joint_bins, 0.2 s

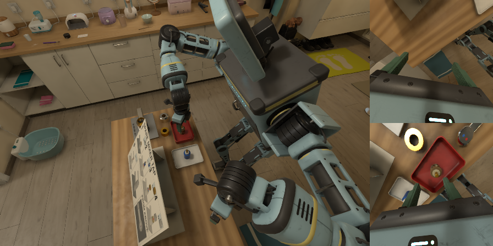R joints 137 21 -114 117 -81 68 128, 401 -63 102, 0 0 -100, -62 -78 0, 58. L joints 145 77 -98 123 106 -102 -4, 383 371 239, 0 0 -100, -78 -63 0, 110. Torso joints 398. Base. Camera 515 457 825, -15 -59 -80, -96 28 -3

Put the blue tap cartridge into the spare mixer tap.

127 99 132 103 138 127 163 134 128 128 128 128 128 128 128 255 129 128 128 128
